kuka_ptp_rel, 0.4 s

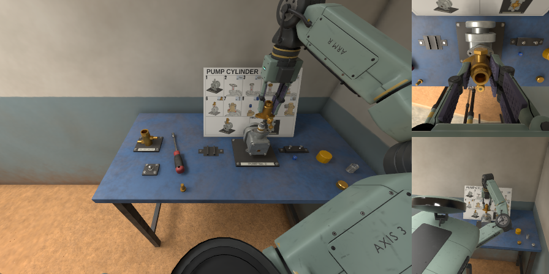R joints 55 113 -68 89 -66 110 27, 704 -42 226, 0 0 -100, 29 -96 0, 30. Torso joints 560. Base. Camera 235 24 494, 70 21 -69, 29 -96 0

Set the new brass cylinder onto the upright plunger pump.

PTP_REL {A1 1.09, A2 -2.35, A3 -1.56, A4 3.79, A5 -1.53, A6 -2.48, A7 0.64}
GRIP(20.7)
